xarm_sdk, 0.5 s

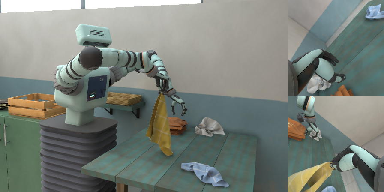R 493 -5 1126, 12 12 -99, 68 71 17, 0, tips 15 36 104, 18 42 106, 4 34 103. L 500 270 963, 0 -1 -100, -100 2 0, 40, tips 13 -13 104, 18 -65 105, 3 -66 105. Base. Camera 919 -1264 1324, -38 91 -16, 92 39 3
right.set_servo_cartesian([493.4, -4.8, 1125.6, 170.5, 0.0, 136.1])
right.set_gripper_position(0)
right.move_thumb(14.5, 36.2, 103.9)
right.move_index(18.1, 42.1, 105.5)
right.move_middle(4.0, 33.9, 103.1)
left.set_servo_cartesian([499.5, 270.4, 962.7, -179.9, -0.3, -91.2])
left.set_gripper_position(418)
left.move_thumb(12.8, -13.3, 104.3)
left.move_index(17.5, -65.5, 105.3)
left.move_middle(3.3, -65.6, 105.4)
base.move(0.0, 0.0, 0.0)

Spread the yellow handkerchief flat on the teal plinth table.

right.set_servo_cartesian([494.3, -6.8, 1141.5, 170.0, 0.0, 133.8])
right.move_thumb(18.9, 70.9, 80.1)
right.move_index(14.8, 15.9, 89.7)
right.move_middle(4.8, 25.2, 96.9)
left.set_servo_cartesian([498.2, 271.9, 962.7, -180.0, -0.2, -91.1])
left.set_gripper_position(419)
left.move_thumb(12.7, -12.9, 104.7)
left.move_index(17.6, -65.9, 105.5)
left.move_middle(3.1, -65.9, 104.8)
